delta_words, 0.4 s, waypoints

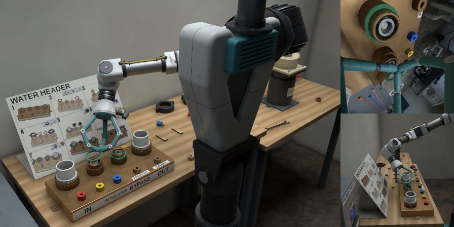R -229 689 972, -4 70 -71, 6 -71 -70, 0, tips 0 -5 166, 5 3 166, -7 4 167. Base. Camera 787, 1 47 88, 100 -1 0

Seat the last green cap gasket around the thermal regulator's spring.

R left 2 down 10 tipaway 0 close 1t500502499i498499499m504497497 B500500500
